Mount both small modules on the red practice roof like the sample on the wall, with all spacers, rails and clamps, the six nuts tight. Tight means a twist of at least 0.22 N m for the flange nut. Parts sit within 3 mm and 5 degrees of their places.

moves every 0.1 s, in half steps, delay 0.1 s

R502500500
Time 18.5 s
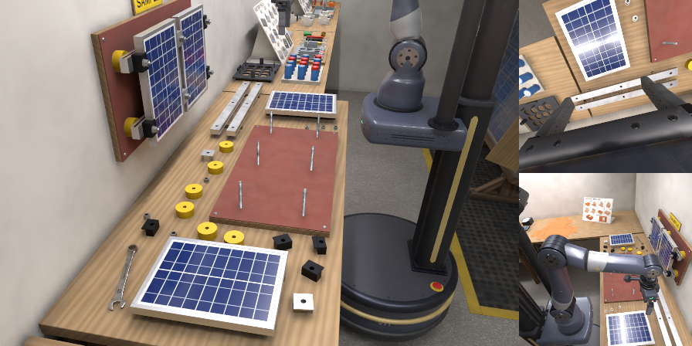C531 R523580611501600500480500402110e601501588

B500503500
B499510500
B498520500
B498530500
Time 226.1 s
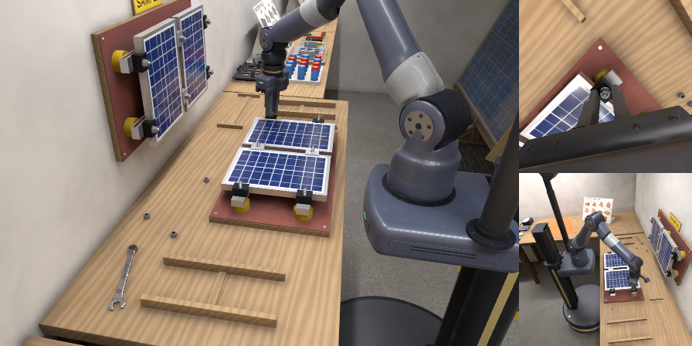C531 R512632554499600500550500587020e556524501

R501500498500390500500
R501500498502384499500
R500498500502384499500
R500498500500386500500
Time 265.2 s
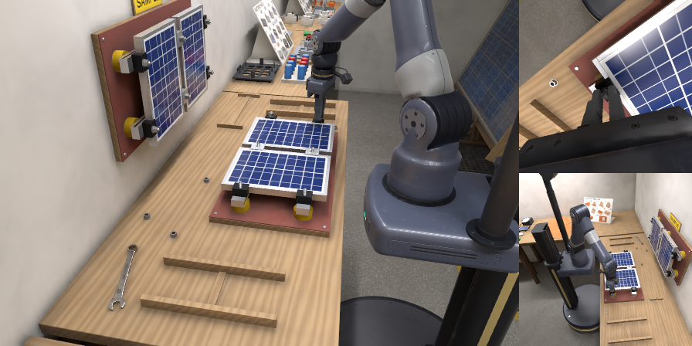C531 R549632547500600500434500425012e574512494

R500498500498618501500
R500498500499616502500
R500498500501616502500
R500498500500614500500
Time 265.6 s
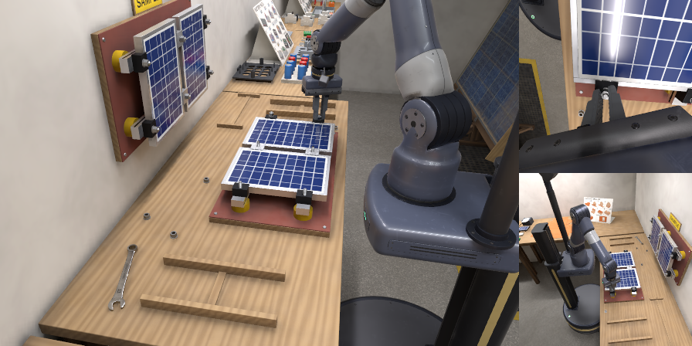C531 R549632547500600500400500504012e574512494

R500498500500614500500
R500498500500616500500
R500498500500616500500
R502498499500614500500
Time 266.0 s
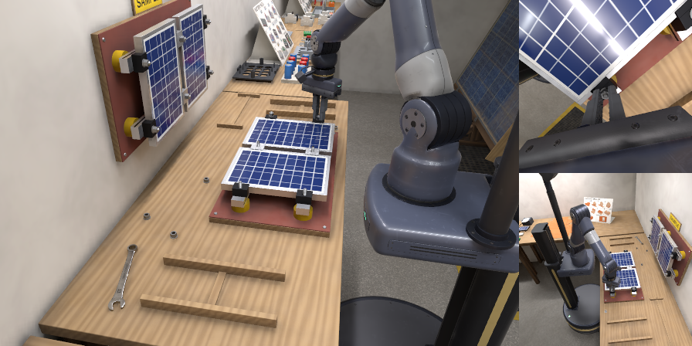C531 R549632547500600500438500578012e574512494

R502498499500614500500
R502498499500612500500
R502498499501614502500
R502498499501616502500
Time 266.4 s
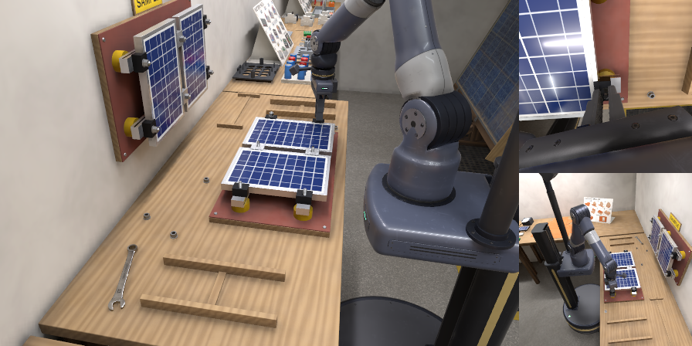C531 R549632547500600500519500598012e574512494

R502498499498616501500
R502498499498608501500
R502498499500568500500
hold
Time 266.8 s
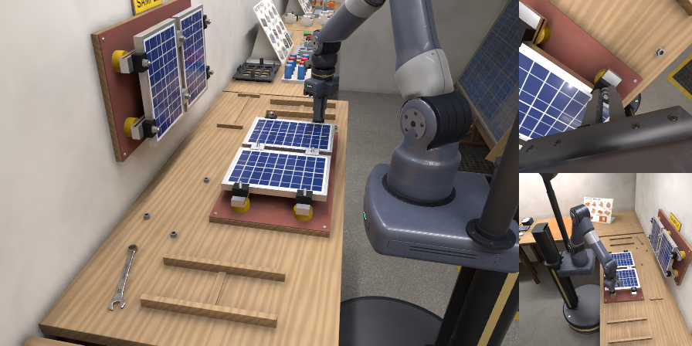C531 R549632547500600500579500561012e574512495

hold
R502498499500500500500
R502498499500500500510
R502498499500498500508
R501498498500488500500
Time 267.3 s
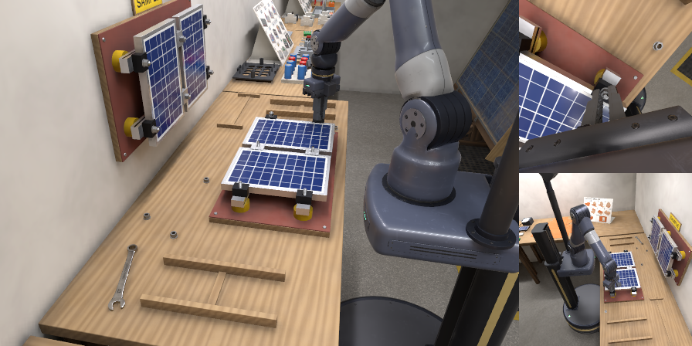C531 R549632547500600500580500560019e574512494

R499500498500450500500
R500500500500410500500
R500500500500392500500
R499500498502390499500
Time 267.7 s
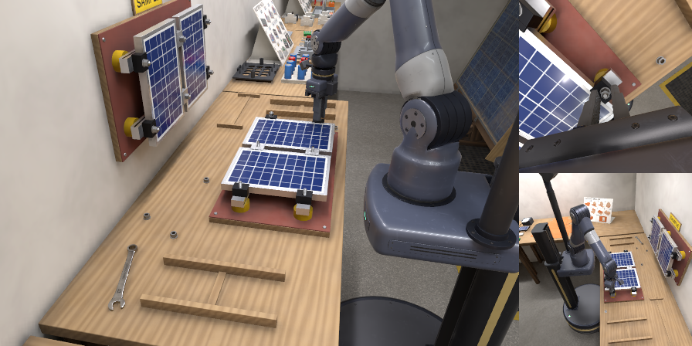C531 R549632547500600500545500589020e574512495

R499500498502390499500
R502498499500390500500
R502498499500390500500
R500500500500390500500
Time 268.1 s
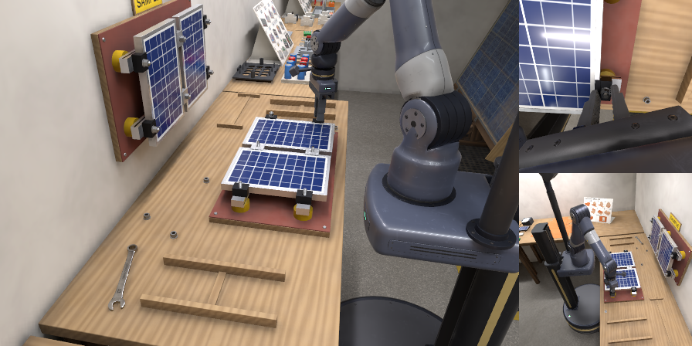C531 R549632547500600500455500589020e574512494

R499500498500388500500
R500500500500390500500
R502498499500390500500
R502498499500390500500
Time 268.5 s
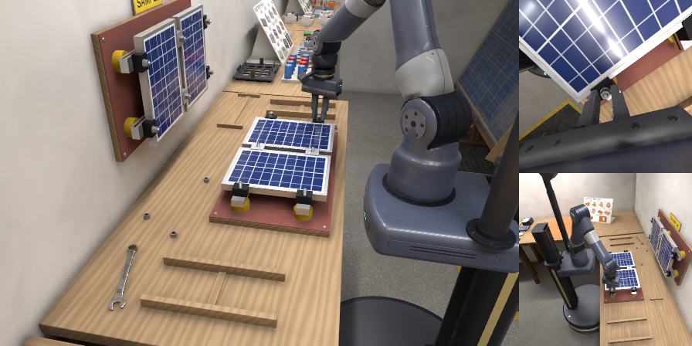C531 R549632547500600500407500537020e574512495

R499498498502388499500
R499500498502390499500
R500500500500390500500
R500500500500390500500
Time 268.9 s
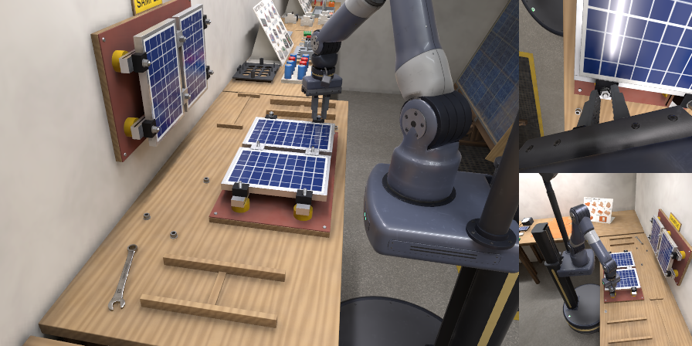C531 R549632547500600500416500446020e574512494

R502500499500390500500
R501498498502390499500
R500498500502392499500
R500498500500396500500
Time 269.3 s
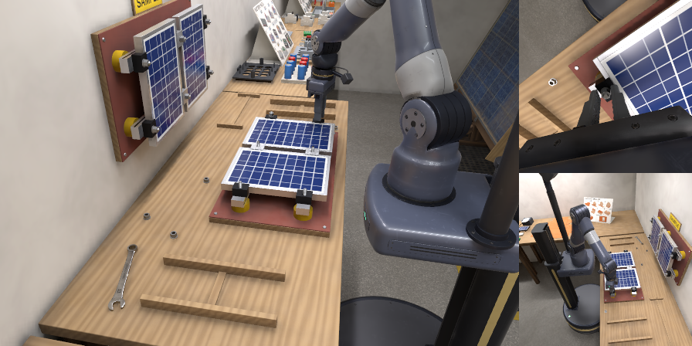C531 R549632547500600500473500404020e574512494

R500500500500436500500
R500500500500478500500
hold
hold
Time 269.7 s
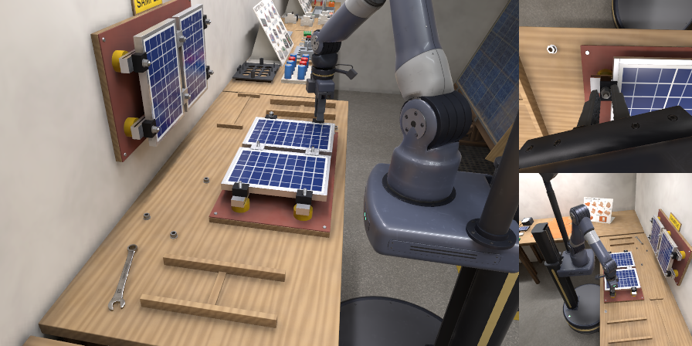C531 R549632547500600500512500401020e574512495

R501500498500502500480
R501500498500512500500
R500498500500550500500
R500498500500588500500
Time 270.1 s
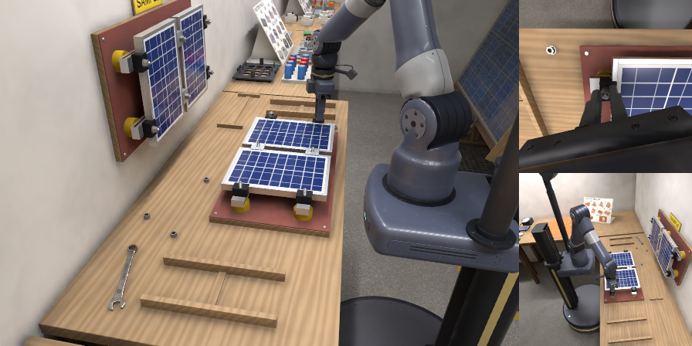C531 R549632547500600500503500400013e574512495

R500498500500606500500
R500498500500608500500
R500498500500608500500
R500498500500610500500
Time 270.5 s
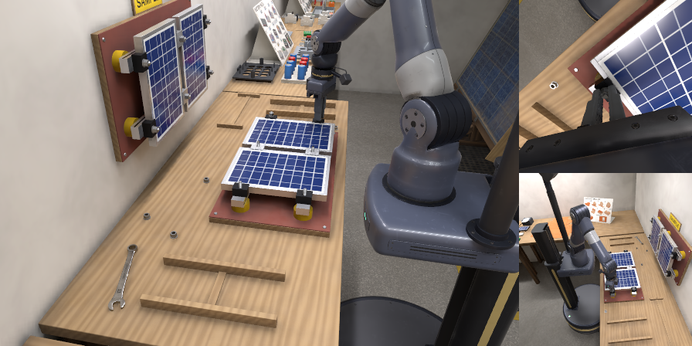C531 R549632547500600500432500427012e574512494

R500498500500610500500
R500498500500608500500
R500498500500610500500
R500498500500610500500
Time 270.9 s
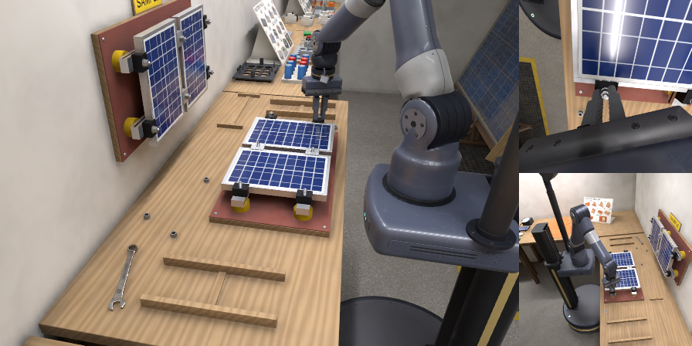C531 R549632547500600500400500501012e574512494

R500498500500610500500
R500498500501610502500
R500498500501608502500
R500498500501610502500
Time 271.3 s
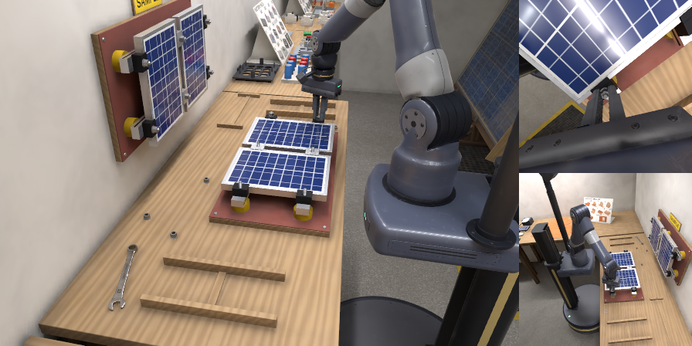C531 R549633547500600500432500574012e574512494

R502498499499610502500
R502498499499608502500
R502498499500596500500
R502498499500584500500
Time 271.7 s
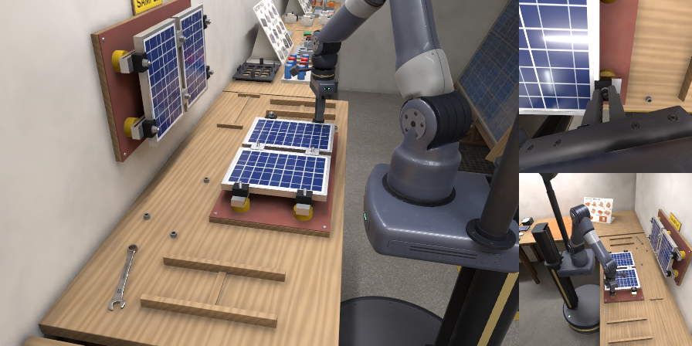C531 R549633547499600500507500600012e574512495

R500498500500564500500
R502498499500546500500
R502498499500526500500
R500500500500492500500
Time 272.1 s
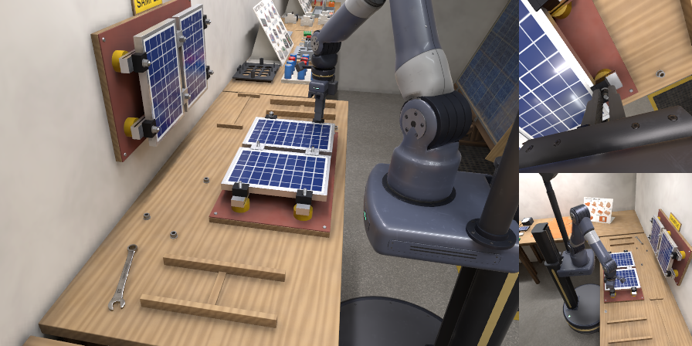C531 R549633547500600500547500588012e574512495

hold
hold
hold
hold
R502500499500498500513
